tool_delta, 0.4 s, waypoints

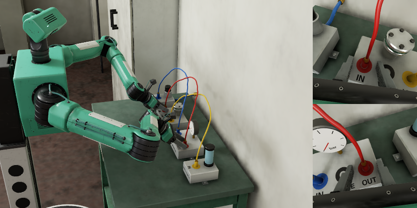R 123 1033 1521, 75 65 9, 12 0 -99, 50. L 40 1032 1858, 72 63 30, 38 0 -92, 50. Base. Camera 1103, 0 48 88, 100 0 0

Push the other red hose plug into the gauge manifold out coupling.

R503501479 L503500479500499500500 B500500500
